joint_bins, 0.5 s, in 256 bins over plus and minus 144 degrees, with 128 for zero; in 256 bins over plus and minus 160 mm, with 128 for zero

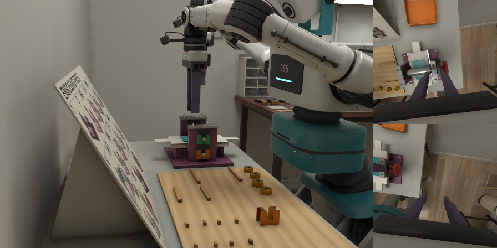R joints 153 70 -119 118 -57 108 -132, 314 -326 991, 0 0 -100, 1 -100 0, 60. L joints 115 -4 -91 79 -65 92 -96, 381 -96 934, 0 0 -100, 1 -100 0, 38. Torso joints 219. Base. Camera 602 975 1122, -18 -96 -21, -98 18 2

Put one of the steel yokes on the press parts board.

128 128 128 128 128 128 128 119 127 128 127 129 127 127 128 75 128 128 128 128
